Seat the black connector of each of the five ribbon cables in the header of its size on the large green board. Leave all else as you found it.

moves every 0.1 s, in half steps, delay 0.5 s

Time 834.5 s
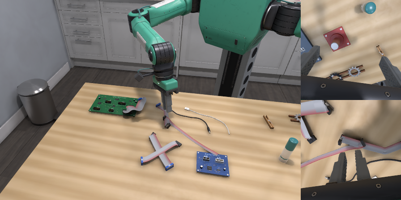C537 R515636412504597478453521585016e486582515 L629607375500600501429500571110e711574412

hold
hold
hold
R501506502486500512500
R502516499475500523500
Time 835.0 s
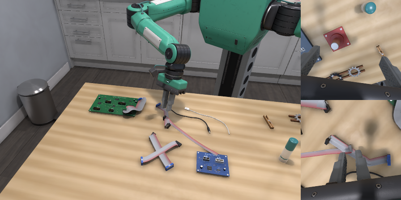C537 R514640417482595475433506574016e486579515 L629607375500600501429500571110e711574412

R499520498469498529500
R497520495468498530500
R497516495476500522500
R497510495486500512500e503504498
R498506497
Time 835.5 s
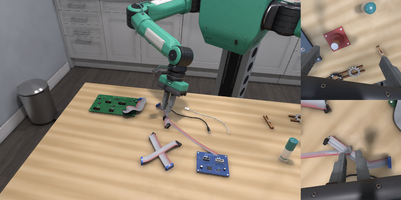C537 R515642416473590466432507573016e485579516 L629607375500600501429500571110e711574412

R497504500497500502490
hold
R500498503500500500500
hold
R500498503500500500497
